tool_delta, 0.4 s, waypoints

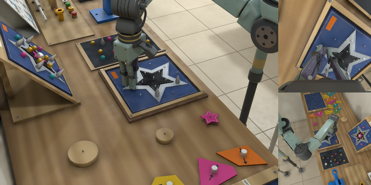R -33 647 812, 0 100 0, 58 0 82, 12. Base. Camera 681, -1 65 76, 100 2 0

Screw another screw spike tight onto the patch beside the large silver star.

R500499501500500611496 B500500500
